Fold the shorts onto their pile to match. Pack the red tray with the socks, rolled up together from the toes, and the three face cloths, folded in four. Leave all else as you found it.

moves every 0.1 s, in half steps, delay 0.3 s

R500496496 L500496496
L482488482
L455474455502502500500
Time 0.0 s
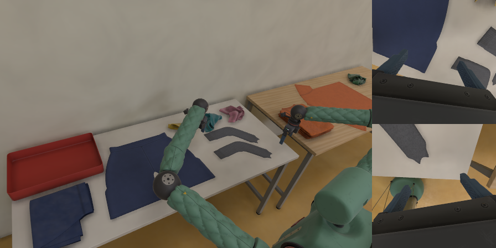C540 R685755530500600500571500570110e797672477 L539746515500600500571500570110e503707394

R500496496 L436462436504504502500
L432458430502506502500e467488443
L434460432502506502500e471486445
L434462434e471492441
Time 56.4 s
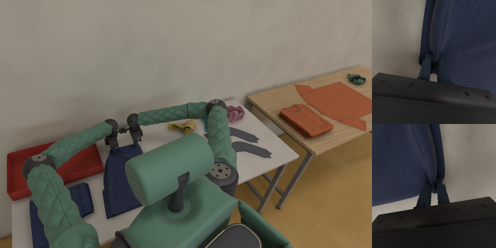C540 R445792531500600500456500590014e564694515 L413792515501600500543500410014e376698399

R506506494500500500494 L500508492500500500495
R506506494500500500495 L500506492500500500495
hold
hold
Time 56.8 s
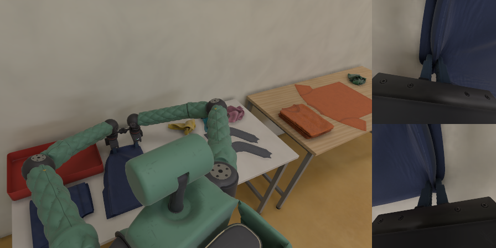C540 R445792530500600500456500590010e564693515 L414792514500600500543500410010e376698399

hold
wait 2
R508488492 L500488490
R510468488 L502470484e502488504
R510456488 L502456482
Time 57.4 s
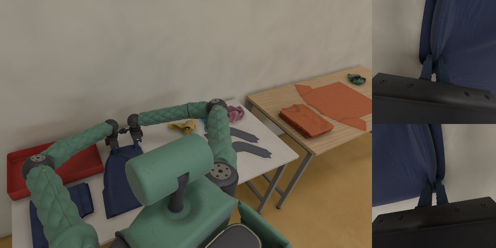C540 R445792530499600500456500590010e564693515 L414792514500600501543500410010e375698398

R508450486 L504450484
R506448484 L504448484
R506450486 L502452486
R504468492 L502468490
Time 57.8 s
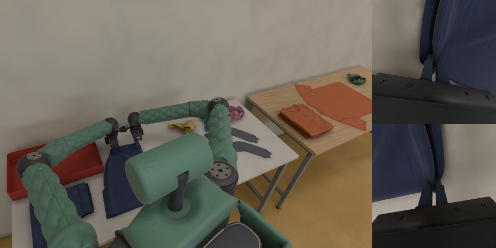C540 R446786528499600499456500590009e567691515 L415786512500600500543500410008e373694397

hold
hold
R502498498
L498496496
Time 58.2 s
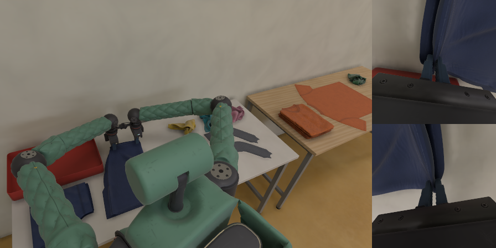C540 R447779526499600500456500590009e569688515 L416779510500600501543500410008e371689395

hold
hold
hold
R506470492500496498500 L502470490500496500500e506490506
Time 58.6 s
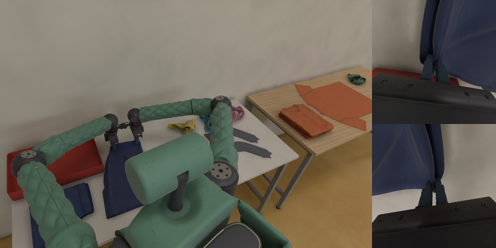C540 R447779526500600499456500590009e569688515 L415779510500600500543500410008e371689395

R510442484500494498500e502484500 L506442484500492500500
R513424476e508472500 L511422478
R513422474 L511422474
R515430472 L511430470
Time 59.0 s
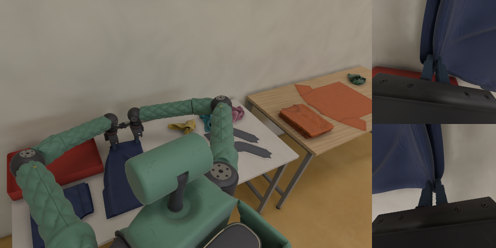C540 R448776526500600499455501589009e570688515 L416776509500600500545500411008e370688395

R513426474 L511426472
R515428472 L513428470
R517430468e508478498 L513430468e496468494
R517428466e508476498 L515428466e496462492
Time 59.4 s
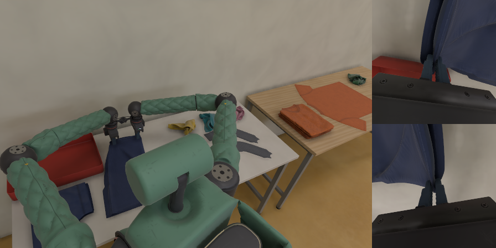C540 R450761520500600500454500589009e574682514 L418761505500600501546501411008e367678391

R517424466e506478498 L517426464
R517428464e504482498 L515426462
R517430462e504482498 L515428462
R519428460e508480496 L517428460
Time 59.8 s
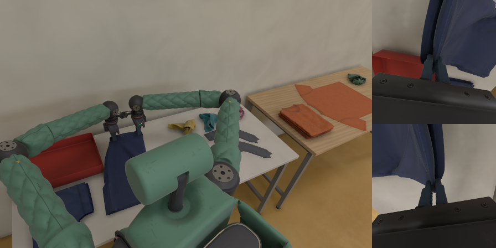C540 R453747515500600500454500589009e579677513 L422747499500600501546500411008e364669387

R521426459 L519428456
R523428455 L521428453
R523424451 L521422449e494460484
R525426447 L523426445
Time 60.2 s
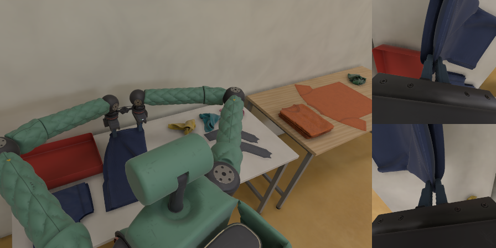C540 R457733507500600500454500589009e583672512 L425733491500600501546501411008e361661383

R525426447 L525426443
R527426443 L526428441
R525428443500498498500 L526428441
R523428445 L524428441498498500500e497462478
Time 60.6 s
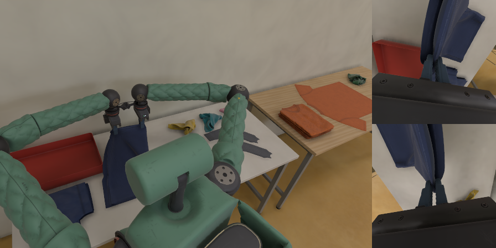C540 R462718497500600500454500589009e587667511 L430718481500600501546501411008e358652377

R523432447500498498500 L523430443
R521430447500498500500 L521430443
R521434447500498500500e498476496 L519434444500498500500
R517436452e492472496 L517436448500496500500
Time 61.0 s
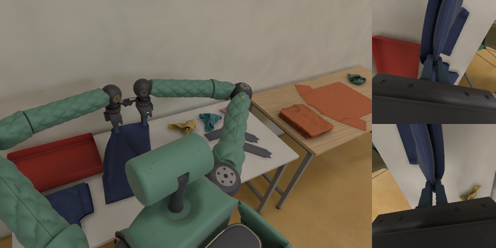C540 R467704486500600500453500588009e589663510 L435704470500600501547500412008e356644371

R511438456500496498500 L513440450498496500500
R505440458500494498500 L507440450498494500500
R501440456500490498500 L505440448498492500500e497470472
R493442454500486500500 L502442440500486502500
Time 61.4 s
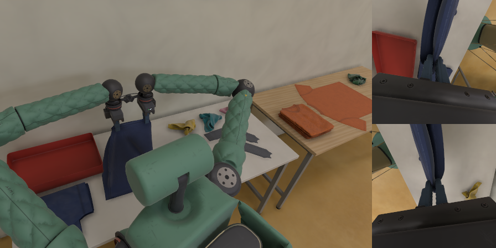C540 R470692477500600500452500588009e591657508 L439692460500600501548501412008e355637365

R489444452500484500500 L498444432500482500500
R481456456500482498500 L494454436500482500500
R475468461500480498500e454476505 L489466442498480500500
R469480469500478500500 L485478448498478500500
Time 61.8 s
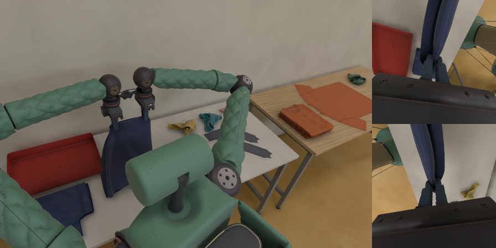C540 R470680468500600500445500584009e587651508 L440681449500600501555501416008e354629357

R467488475500478500500 L483490456498478500500
R463494479500478500500 L481494460500480500500e489496466
R460494481500476500500 L479494459500478500500
R456494483500476500500 L479492459500476500500
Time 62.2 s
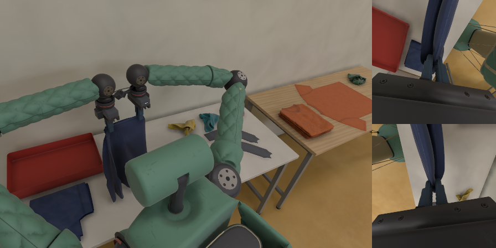C540 R464675461500600500434500575009e578646509 L437675438500600501566500425008e351625347

R452494483500474500500 L477494461498474500500
R450494485500474500500 L475494465498474500500
R448496487502474500500e440498504 L475494467500474500500
R448496487502472500500e438498502 L477494469500474500500
